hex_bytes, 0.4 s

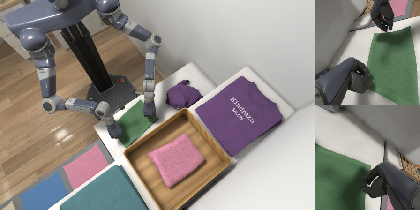R -251 1218 302, -5 99 9, 48 10 -87, 6, tips 15 35 124, 21 53 126, 4 57 126, -13 55 122, -28 57 109. L -70 1218 433, 1 99 10, 4 -10 99, 9, tips 15 -34 124, 21 -59 125, 4 -58 126, -13 -58 122, -28 -57 110. Base. Camera 1286, 0 93 37, 100 0 0

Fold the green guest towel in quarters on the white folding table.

80E6CF90F6F6825967FFF7F58488018007E38048007C78028007E88017FF7DC8059178AA90E8F87DAA13FFF8027C280180084B80280084B80280083C8017FF817800800800800
